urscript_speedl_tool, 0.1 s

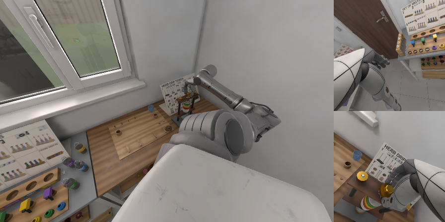R 163 490 692, -1 100 1, -54 -1 84, 35, tips 14 25 134, 25 77 135, 6 75 135, -11 46 60. L -572 402 -387, 0 100 0, 91 0 -41, 104, tips 9 10 133, 25 -112 135, 6 -113 135, -11 -113 131. Base. Head -66 44. Camera 775, 0 70 72, 100 0 0

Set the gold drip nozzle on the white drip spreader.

speedl(in_tool([0.003, 0.000, 0.030, 0.00, 0.00, 0.00]), a=5) # right
rq_move(207) # right
set_thumb([0.000, 0.000, 0.000]) # right
set_index([0.000, 0.000, 0.000]) # right
set_middle([0.000, 0.000, 0.000]) # right
set_ring([0.000, 0.000, 0.000]) # right
speedl(in_tool([0.000, 0.000, 0.000, 0.00, 0.00, 0.00]), a=5) # left
rq_move(0) # left
set_thumb([0.000, 0.000, 0.000]) # left
set_index([0.000, 0.000, 0.000]) # left
set_middle([0.000, 0.000, 0.000]) # left
set_ring([0.000, 0.000, 0.000]) # left
set_base([0.000, 0.000, 0.00])
set_head([0.00, 0.00])
